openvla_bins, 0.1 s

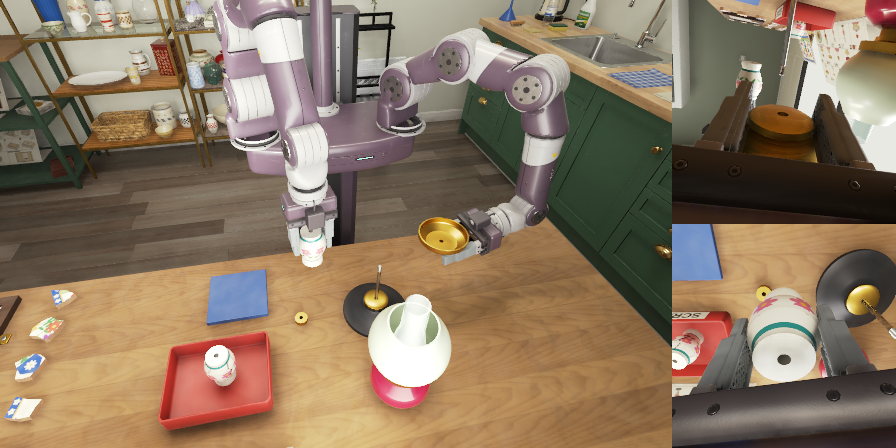R -50 39 727, 0 74 67, 94 -23 26, 57. L 227 53 784, -92 38 -10, 34 62 -70, 55. Base. Camera 1525, 0 -74 -67

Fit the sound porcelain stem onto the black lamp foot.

143 126 123 128 128 128 141 128 128 128 128 128 128 138 128 128 128
